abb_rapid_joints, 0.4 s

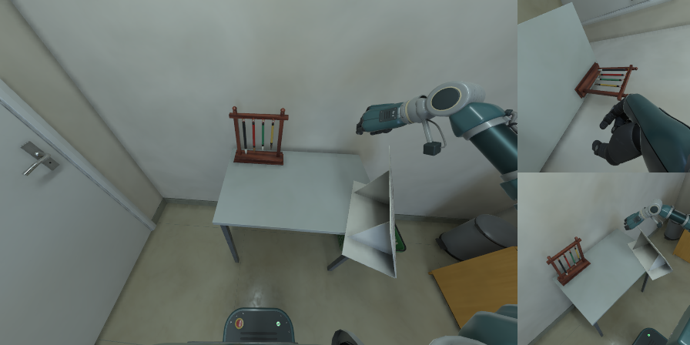R joints 66 70 -51 90 94 -63 -78, 617 -368 392, 59 -26 -77, 23 96 -15, 10, tips 15 29 125, 15 65 125, 6 43 74, -10 40 66, -21 39 59. Torso joints 826. Base. Camera 130 -7 745, 66 1 -75, 1 -100 -1
MoveAbsJ [66.3,69.6,-51.4,89.6,93.8,-62.5,-78.4], vmax, fine, tool0;
g_MoveTo 10.3;
Set_thumb [14.8,28.6,124.7];
Set_index [15.1,64.7,125.5];
Set_middle [5.8,43.1,74.2];
Set_ring [-9.6,39.8,66.0];
Set_little [-21.0,39.0,59.3];
Set_torso [826.4];
Set_base [0.0,0.0,0.0];

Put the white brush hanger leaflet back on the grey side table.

MoveAbsJ [66.4,69.1,-51.5,89.0,93.5,-62.7,-78.5], vmax, fine, tool0;
g_MoveTo 10.2;
Set_thumb [14.9,28.0,123.8];
Set_index [16.1,64.7,125.5];
Set_middle [6.2,43.5,73.9];
Set_little [-20.9,39.5,58.7];
Set_base [-72.4,-9.1,-6.9];
